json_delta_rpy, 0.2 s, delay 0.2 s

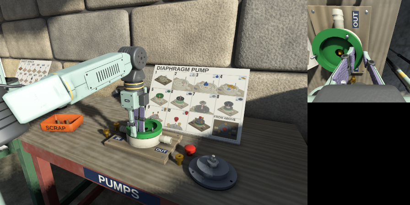R 452 -382 82, 0 0 -100, -100 -5 0, 22. Base. Camera 7 -710 372, 82 47 -33, 49 -87 -1

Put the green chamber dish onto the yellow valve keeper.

{"arm": {"position": {"x": 0.0, "y": 0.0, "z": -0.5}, "grip": 0.10}}
